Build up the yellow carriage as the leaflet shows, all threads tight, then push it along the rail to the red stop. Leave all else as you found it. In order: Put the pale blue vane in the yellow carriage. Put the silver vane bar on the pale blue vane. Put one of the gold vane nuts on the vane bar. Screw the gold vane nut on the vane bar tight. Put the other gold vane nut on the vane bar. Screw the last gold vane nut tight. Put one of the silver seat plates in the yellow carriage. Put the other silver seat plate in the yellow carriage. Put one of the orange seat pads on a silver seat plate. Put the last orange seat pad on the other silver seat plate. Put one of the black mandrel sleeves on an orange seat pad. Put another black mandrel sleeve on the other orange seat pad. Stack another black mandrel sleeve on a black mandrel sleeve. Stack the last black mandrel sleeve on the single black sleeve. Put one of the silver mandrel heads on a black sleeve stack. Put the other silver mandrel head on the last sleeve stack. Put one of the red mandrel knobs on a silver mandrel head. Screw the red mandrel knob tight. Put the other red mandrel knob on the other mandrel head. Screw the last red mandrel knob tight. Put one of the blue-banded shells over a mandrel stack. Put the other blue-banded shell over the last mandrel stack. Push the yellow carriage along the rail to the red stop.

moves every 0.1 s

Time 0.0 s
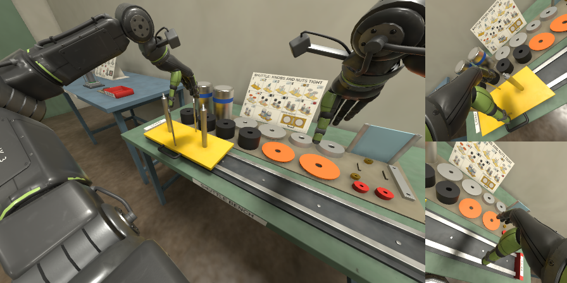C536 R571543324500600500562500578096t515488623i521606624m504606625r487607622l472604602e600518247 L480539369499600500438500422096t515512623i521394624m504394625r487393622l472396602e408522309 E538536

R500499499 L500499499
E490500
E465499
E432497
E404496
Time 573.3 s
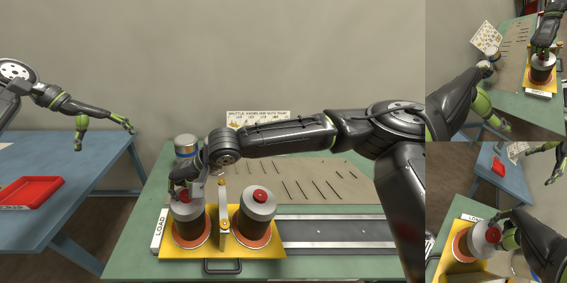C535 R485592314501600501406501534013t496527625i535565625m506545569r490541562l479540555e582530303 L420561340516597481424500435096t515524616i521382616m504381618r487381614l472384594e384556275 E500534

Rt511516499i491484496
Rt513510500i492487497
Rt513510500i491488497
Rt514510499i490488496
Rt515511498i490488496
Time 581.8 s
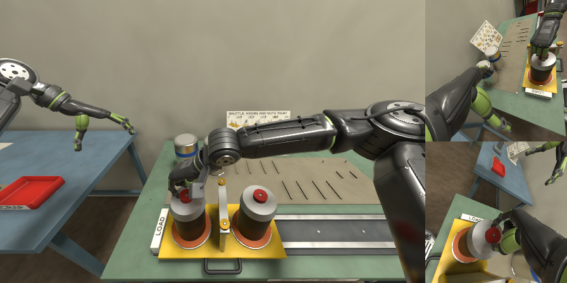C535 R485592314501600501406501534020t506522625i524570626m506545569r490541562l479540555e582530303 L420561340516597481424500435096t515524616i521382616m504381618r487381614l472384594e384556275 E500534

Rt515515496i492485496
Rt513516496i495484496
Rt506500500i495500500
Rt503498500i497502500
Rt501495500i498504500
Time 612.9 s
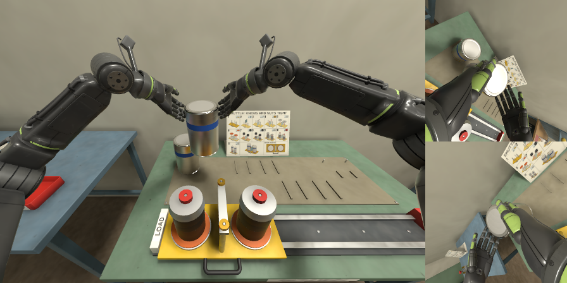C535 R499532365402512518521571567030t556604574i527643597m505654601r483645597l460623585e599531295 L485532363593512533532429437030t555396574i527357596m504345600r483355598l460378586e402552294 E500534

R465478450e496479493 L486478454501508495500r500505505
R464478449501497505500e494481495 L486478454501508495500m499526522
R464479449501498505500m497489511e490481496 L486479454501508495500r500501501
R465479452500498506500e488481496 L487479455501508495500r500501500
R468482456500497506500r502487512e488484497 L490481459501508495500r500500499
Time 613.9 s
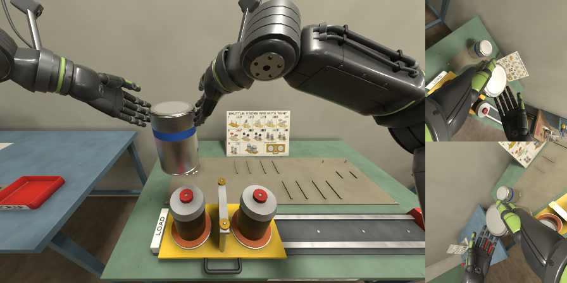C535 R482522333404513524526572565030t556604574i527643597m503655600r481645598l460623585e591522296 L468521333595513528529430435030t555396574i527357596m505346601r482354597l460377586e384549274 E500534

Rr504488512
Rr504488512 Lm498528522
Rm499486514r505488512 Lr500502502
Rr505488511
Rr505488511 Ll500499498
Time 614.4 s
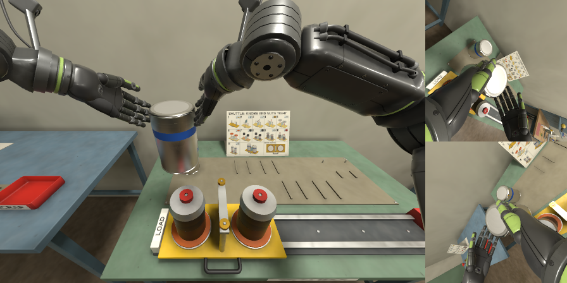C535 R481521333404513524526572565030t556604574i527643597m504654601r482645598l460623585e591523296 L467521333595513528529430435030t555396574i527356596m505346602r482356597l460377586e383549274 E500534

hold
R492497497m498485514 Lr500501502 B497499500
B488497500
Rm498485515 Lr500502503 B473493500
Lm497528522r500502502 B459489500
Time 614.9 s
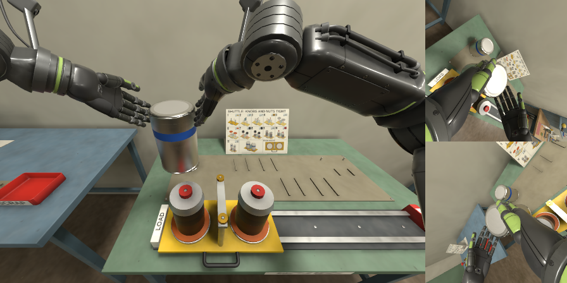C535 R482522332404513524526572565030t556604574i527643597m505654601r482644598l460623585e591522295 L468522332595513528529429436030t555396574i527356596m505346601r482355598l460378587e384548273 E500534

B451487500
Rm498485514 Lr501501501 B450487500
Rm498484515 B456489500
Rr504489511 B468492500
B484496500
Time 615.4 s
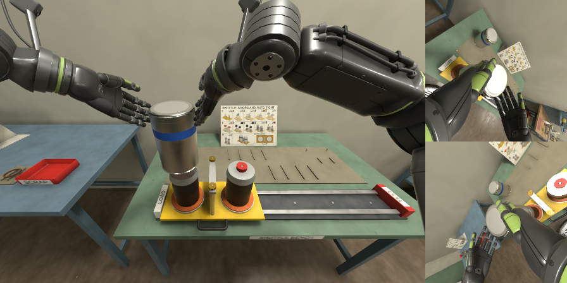C534 R481521333404512524526571566030t556604574i527643597m505654602r483644598l460623585e590523300 L467520333595513528529430435030t555396574i527357596m504346601r482355598l460378587e382549278 E500534

Rr504490510
R489500505
hold
R492495493502495507500m497484514
hold
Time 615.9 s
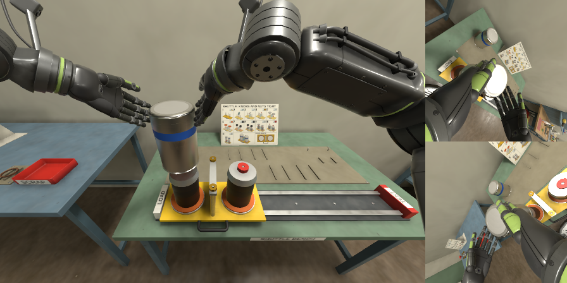C535 R482522333404513524526571565030t556604574i527643597m505654602r483644598l460623585e591523296 L467521333595513528529429435030t555396574i527356596m504346601r482355598l460378587e384549273 E500534

hold
Rr504490509 Lm498529522
hold
Lr502501501
hold
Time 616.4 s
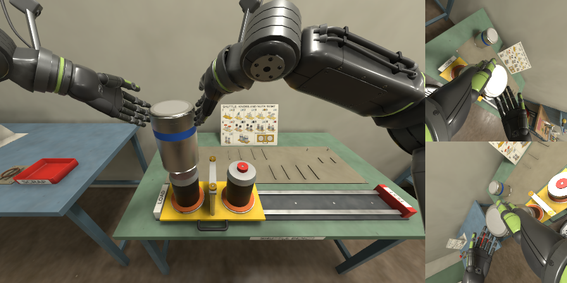C535 R482522333404512524526571565030t556604574i527643597m505653601r483644598l460623585e591523296 L467521333595513528529430435029t555396574i527356596m504347602r483356598l460378587e383549274 E500534

Rm496484515r503490510
hold
R493503495e498520510 L513503495r500500501
R495511497499495507500r504491510e497535516 L515512496499506495500
R495517499e496542517 L515518498498506495500
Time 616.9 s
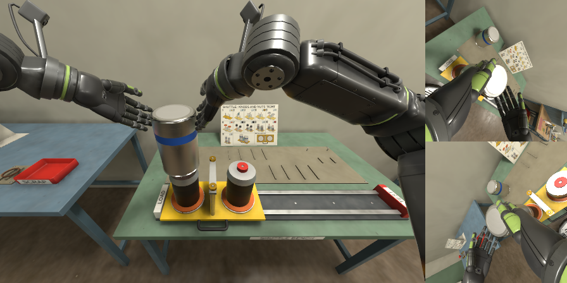C535 R482526333404512524525572564030t556604574i527643597m504654601r482645597l460623585e591528299 L468525333595514527529429436029t555396574i527357596m504347602r483355598l460378587e383550274 E500534

R493518498e495541515 L514518498
R492517496m497483516r504492509e495540513 L512518496m499527522
R492516495e495537510 L512518494r499501500
R492517496m497482516r505491509e496537508 L512518495r499500499
R492518496e496535506 L512518496m499528522r499501500
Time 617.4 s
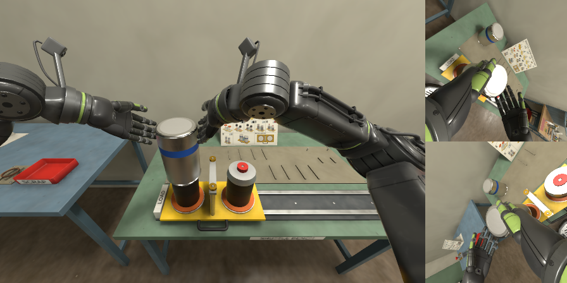C535 R483537333404513524525572564030t556604574i527643597m504654601r482645598l460623585e589544304 L469536333595515527529429436030t555396574i527356596m504346602r483356599l460378586e380555270 E500534

R492521497m497482516r505490509e497534504 L512521496r499499498
R491526497r504492508 L512527496
R491532496r504491508 L512533496r500499497
R491538496e497553499 L513539496m500527521r500499497
R492539496m497482516e494563496 L513540495r500499497l500499499
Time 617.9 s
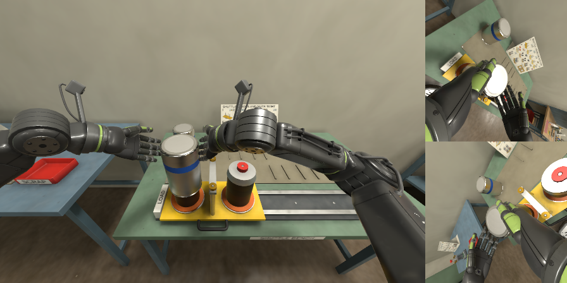C535 R483555333404513524525572564030t556604574i527643597m504654601r482645597l460623585e589560304 L469555333595515527530429436029t555396574i527356596m503347602r483356599l460378586e377560263 E500534

R492538496r504490509e493561492 L512538495500505493500r499498495
R491530496r504491509e492553490 L512530496r499497494l500499498
R491521496e491546489 L512521495m500527521r499496492l500498497
R492510496e491535490 L512510495r500499500
R492503496e493524493 L513504496l499498498
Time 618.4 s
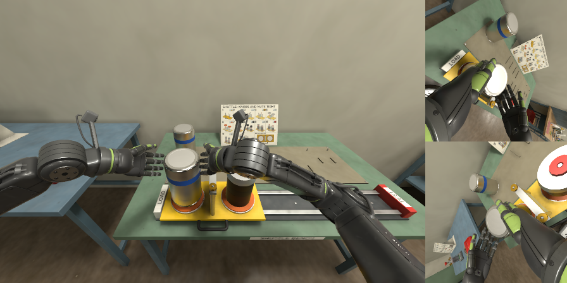C535 R483569333404512523525572564030t556604574i527643597m504653602r482644597l460623585e586583301 L468569333595514527529428437030t555396574i527356596m504346602r482352593l461378586e375564257 E500534

Rr504491510e494515496
Lr501503503
Rr504490510 Lr500501501l500499499
Lr500501501
Rr504491509
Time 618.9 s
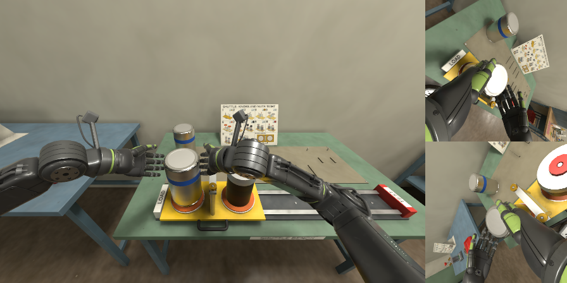C535 R483569333404512523525572564029t556604574i527643597m504653602r482644598l460623585e586584300 L468569333595515528529428437030t555396574i527356596m505346601r482355597l460376584e375564257 E500534

Rr504491509
R492499496500496507500 L513499496
R491501497498496506500m497483516e494514496 L513502496499505494500
R491503496e492519494 L512504496498505494500
R491503496e494519493 L512504497
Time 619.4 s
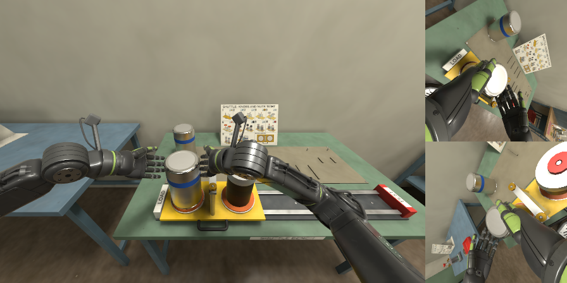C535 R483572333404513523525574562030t556604574i527643597m504653602r482644598l460623585e584587300 L468571333595515527529427438030t555396574i527356596m505346601r482355598l460376584e375565257 E500534

R491504496m497484515r504491508e495520492 L513504496
R492503496m497484514e494520491 L513503496
R492501496m496485514e495517492 L513501496
Rr504491509
Rm496484514r504491509 L513499496
Rr503491509
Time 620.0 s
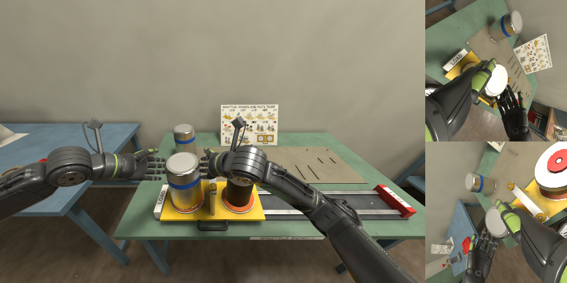C534 R483574334404513524526573563029t556604574i527643597m505653603r483644599l460623585e583592298 L468573334595515528530427438030t555396574i527356596m506346602r482355598l460376584e375565257 E500534

Rm495484514r503492508
R495497496m495485513e499512494 L509498496m497528521
R501497496e499518490 L503498496
R506497496m495486512e504518488 L498498497m497526520
R509497497m496488511r503494506 L495497497
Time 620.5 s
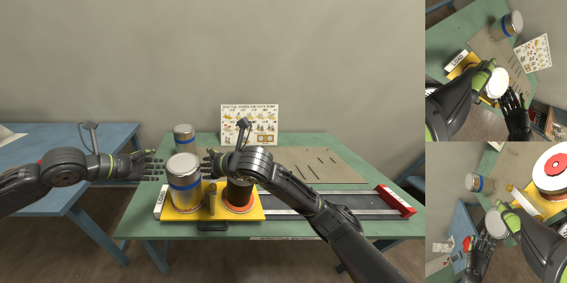C535 R486574333403511522523574563027t556604574i527643597m503648608r483640603l460623585e583596295 L465573333596514526527427438024t555396574i527356596m503357611r482355598l460376584e374564253 E500534

R511498498r503496504 L493497497m500519513
R513498498m498490508r502497503 L492498497m500518512
R511498497m499493505r499504497 L494498498m500514508
Rm500497502r497507493 Lm500507504
Rm501500500r497507493 Lm500501500
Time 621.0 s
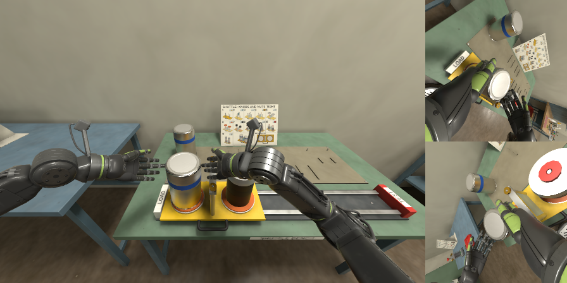C535 R490573333402508520519574564023t556604574i527643597m502640614r484642601l460623585e588597292 L461573333597511524524426437018t555396574i527356596m504370621r482355598l460376584e373563249 E500534

Rm501502499r498504495 Lm500497498
Rm501503497 Lm500495497
Rm501504496 Lm500493496
Rm501508493 Lm500493496
R503500500m501509492 L503498498m500492494
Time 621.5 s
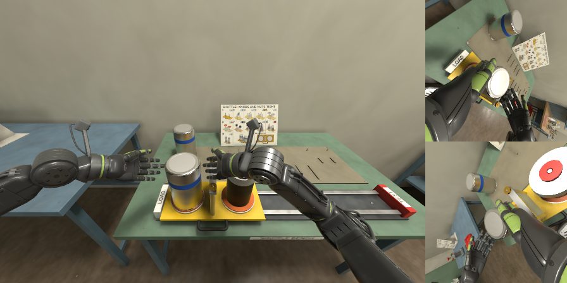C534 R490573333402508520519575564027t556604574i527643597m503648608r483645597l460623585e588597292 L462573333597510523523426437022t555396574i527356596m504361616r482355598l460376584e373563249 E500534

Rm501508493 Lm500490492
L502499499m501491492
Lm501492492
Lm500494493
R501497499 L501498499
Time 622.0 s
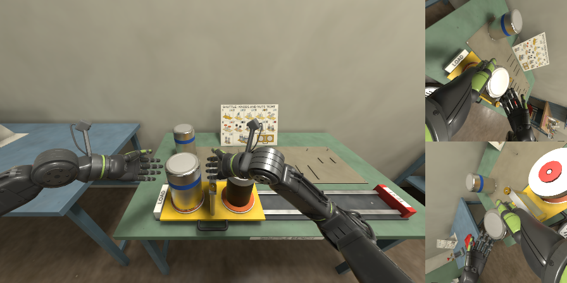C535 R490573333402508520519575564030t556604574i527643597m504654602r482645597l460623585e589598292 L462573333597510523523426437029t555396574i527356596m504348604r482355598l460376584e373563249 E500534

R501489499 L501489499m500497497
R501479499 L501479499
R502468499 L501469499
R503462500 L503463501
R510470511 L511469510
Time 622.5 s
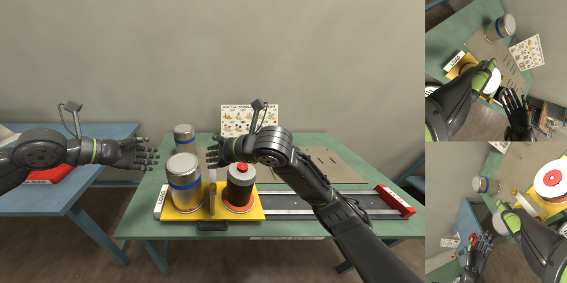C534 R491559334402508520519575564030t556604574i527643597m504654602r482645597l460623585e586590298 L463559334597510523523426437030t555396574i527356596m504346602r482355598l460376584e374562253 E500534

R519484524500499501500e512488501 L520480521
R527497534501498501500 L528491531501499500500
R532505539 L533499536
R533508541501499500500 L534502537501498500500e527504543
R532508540502499500500 L534502537
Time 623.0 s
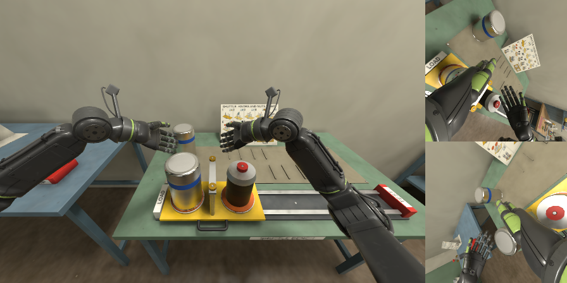C535 R505560354402507517517574565030t556604574i527643597m504654602r482645597l460623585e593587295 L478556352596510525523426437030t555396574i527357596m504346602r482355598l460376584e385565276 E500534

R531508539502499500500 L533502536502498500500
R531508540501499500500 L533503537502498500500
R531508541501499500500 L533503538501498499500
R531507541501499500500 L533502538501498499500
R531508540501499499500 L533503537501498500500
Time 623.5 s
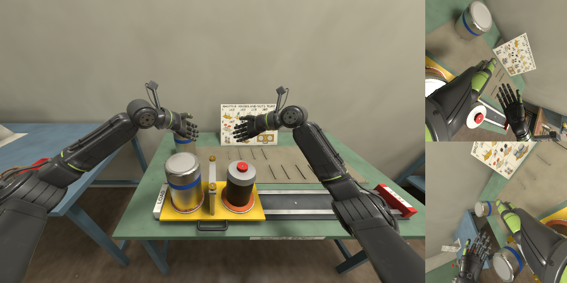C535 R522564377401507514515573567030t556604574i527643597m504654602r482645597l460623585e595585295 L496558374596508527524427436030t555396574i527357596m504346602r482355598l460376584e404567295 E500534

R530508539501499499500 L532503537502497500500
R526507535501499500500 L532503537
R522506530501500500500 L530503536501498500500e543493519
R517504523 L523508528501498500500e534495513
R512502516 L515514518
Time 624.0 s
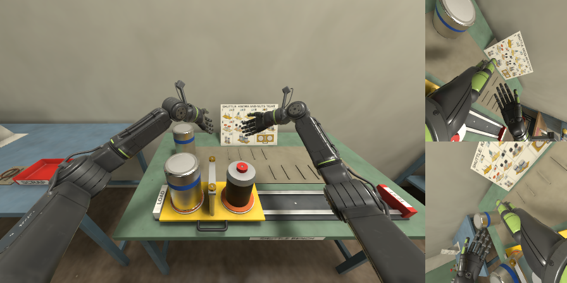C535 R535569394401507512513572568030t556604574i527643597m504654602r482645597l460623585e589578300 L511562392595508529526428435030t555396574i527357596m504346602r482355598l460376584e425565305 E500534

R505501507500500499500 L506517509
L501515503
L499509500
L499503499
R500499499
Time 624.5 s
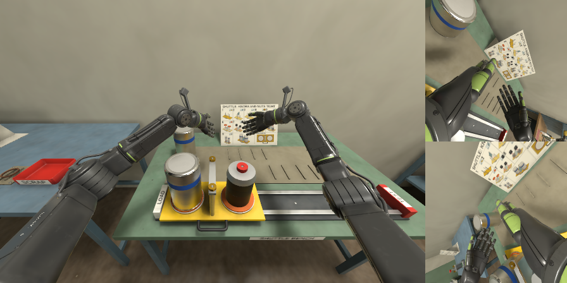C535 R536569396401508512514572568030t556604574i527643597m504654602r482645597l460623585e588577301 L513568394595508530526428435030t555396574i527357596m504346602r482355598l460376584e428568306 E500534

hold
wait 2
R498498498
R497498498 L497498499
hold
hold
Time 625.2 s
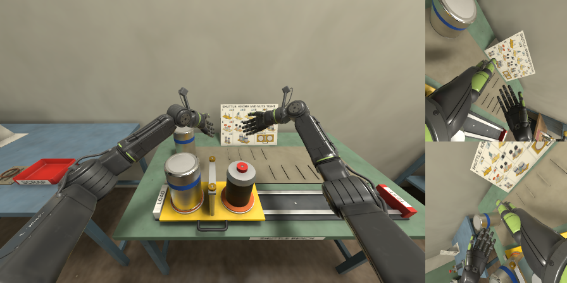C535 R536569396401508512514572568030t556604574i527643597m504654602r482645597l460623585e588577301 L512568394595508530526428436030t555396574i527357596m504346602r482355598l460376584e428568306 E500534

L499499498
hold
hold
B504497507
B511492521
B520487537
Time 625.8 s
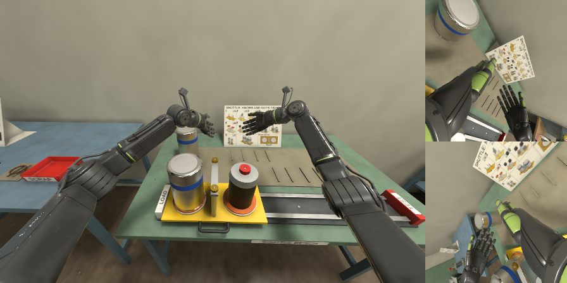C534 R536568396401508512514572568030t556604574i527643597m504654602r482645597l460623585e589577301 L512568395595508530526428435030t555396574i527357596m504346602r482355598l460376584e429568308 E500534

B528483550
B534480560
B537478566
B538477568
R499497497501500500500 B537478566
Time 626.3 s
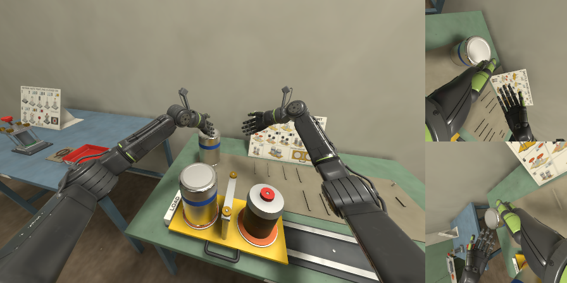C535 R535569396401507512514572568030t556604574i527643597m504654602r482645597l460623585e588576297 L512568394595508530526428436030t555396574i527357596m504346602r482355598l460376584e429568306 E500534

B534480561
B528483551
B521487538
R498497496 B512492523
hold
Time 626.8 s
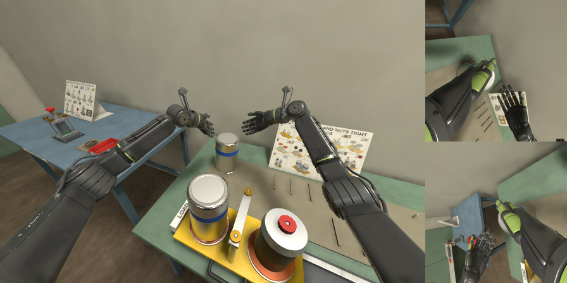C535 R535569395401507512514572568030t556604574i527643597m504654602r482645597l460623585e588577299 L512568393595508530526428436030t555396574i527357596m504346602r482355598l460376584e427568304 E500534

hold
hold
hold
hold
hold
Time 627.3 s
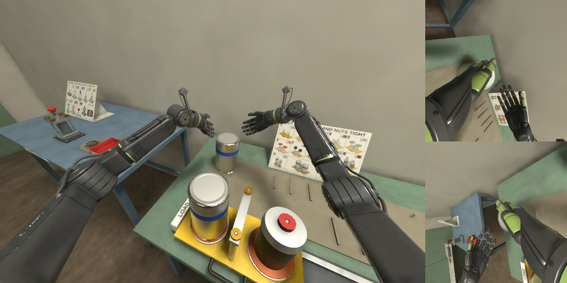C535 R536569396401507512514572568030t556604574i527643597m504654602r482645597l460623585e588577301 L512568394595508530526428436030t555396574i527357596m504346602r482355598l460376584e428568306 E500534

hold
hold
hold
hold
R499509498 L500509500
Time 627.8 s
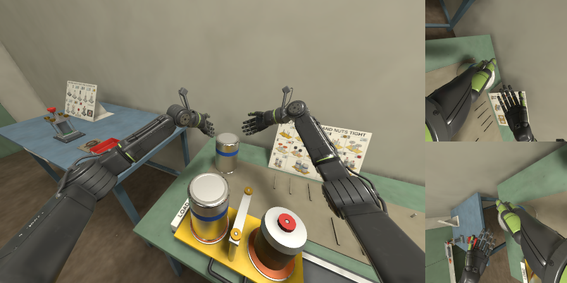C535 R536569396401507512514572569030t556604574i527643597m504654602r482645597l460623585e588577301 L512568394595508530526428435030t555396574i527357596m505346602r482355598l460376584e428568306 E500534

R498519498 L500519501
R498524498 L500524501
R498524498 L500524500
R499525498 L499524499
R500524498 L499523498
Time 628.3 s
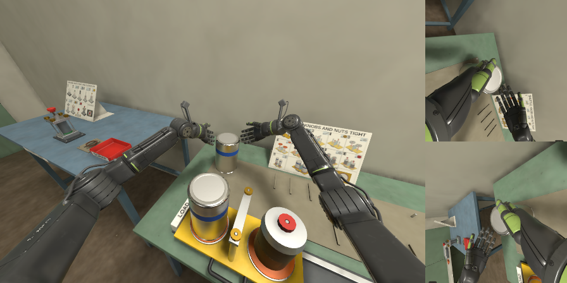C535 R535583395401507512514572568030t556604574i527643597m504654602r482645597l460623585e588584299 L512582395595508530526428435030t555396574i527357596m504346602r482355598l460376584e429575305 E500534

R499521498 L499521498
R499516499 L500516499
R499508499 L500509499
hold
R500499498
hold
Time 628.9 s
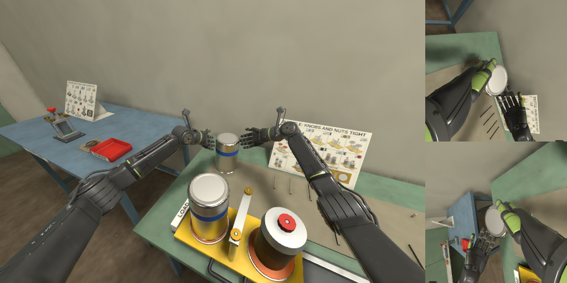C535 R535589395401507512514572568030t556604574i527643597m504654602r482645597l460623585e587587297 L512589395595508530526428435030t555396574i527357596m504346602r482355598l460376584e429579303 E500534

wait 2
R498499499 L501498499
R495498499 L504498499
R493498499 L506499498
R493498499m500497503 L506499498
R492498498m500497503 L506499498
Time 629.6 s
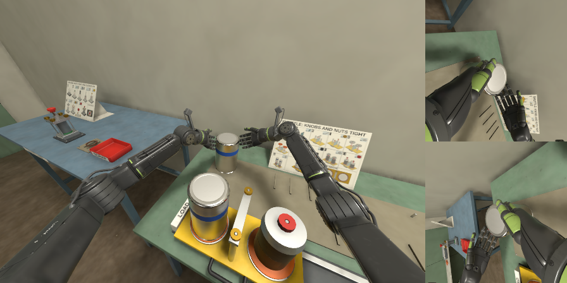C535 R533589396401508512514572568030t556604574i527643597m504655601r482645597l460623585e586588298 L514589395595508530527428436030t555396574i527357596m505346601r482355597l460376584e431579304 E500534

R491498498m500497502 L506499498
R492498498m500498502 L506499498
R493499498 L505499498m499502502r500501501
R492499498500499501500m500497503 L505499498m499503503
R492499498m500496504 L506499498r500502503
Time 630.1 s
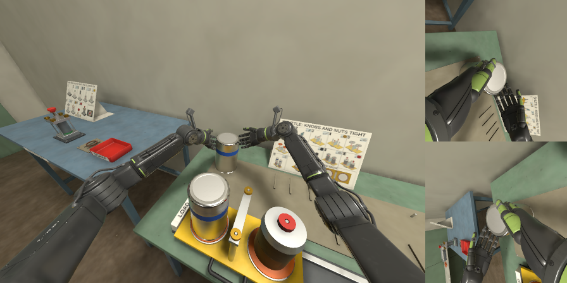C535 R532589396401509514516571568032t556604574i527643597m505657596r483646596l460623585e586588298 L516589395594510531528429436031t555396574i527356596m505344599r482353595l460376584e432579305 E500534

R492498498m500496505r500498502 L506499498m498504504r500503504
R492498498r500497503 L506499498
R492498498m499494507 L507499498r500505505
R491499497m499494508r499497504 L507499497501502497500m498506507
Ri499499501m499493509 L507499496
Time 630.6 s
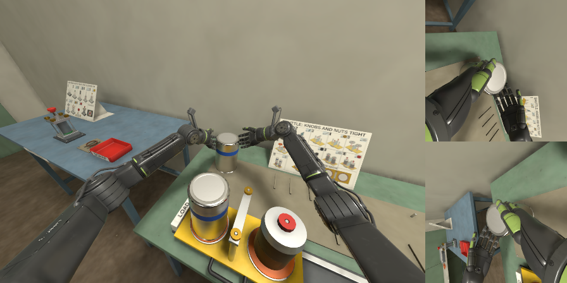C535 R531589396402510515517571568032t556604574i527644596m505658595r483647594l460623585e586588298 L517589396594511532530429436031t555396574i527356596m505344598r482353594l460376584e433578305 E500534

R491498497 L508499496i499501501m498507508
Ri499499502m499491511r499495506 Lm498507508
R491499497r499494507 Lm498507509
R491499497i499498502m499490512 Li499501502m498508509
Ri499497503m499489513r499493508 Lm498507508r501505506
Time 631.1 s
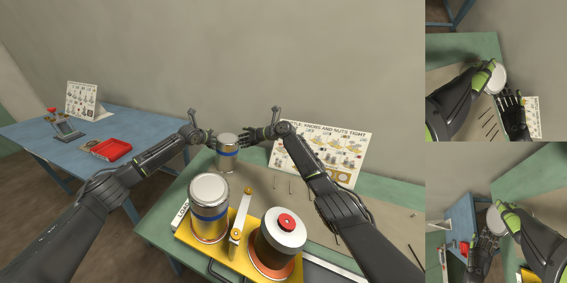C535 R531589396402511515518571568032t556604574i527644597m504658596r482647595l460623585e586588298 L517589396594511533531429436031t555396574i527356596m505344599r482353594l460376584e433578305 E500534

Rm499488514 Lm497509510
R490493496i499499501m500487515 L508493496i500500501r501505506
R490483495m500486515r500493507 L508483495i500501501r501506507
R491472490m500484516 L509472490i500502502m498510511
R492464481i500501499 L510464480i500501501m499511512r502507508
